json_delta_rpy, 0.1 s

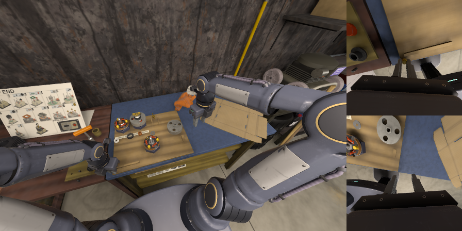R 376 -246 204, -1 0 -100, 27 -96 0, 40. L 319 218 36, 0 0 -100, -34 -94 0, 12. Base. Camera 48 -21 666, 65 -18 -74, -27 -96 0

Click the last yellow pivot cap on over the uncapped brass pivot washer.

{"left": {"position": {"x": 6.5, "y": -9.7, "z": 7.2}, "rotation": {"roll": 0.0, "pitch": 0.0, "yaw": -0.8}, "grip": 0.00}}
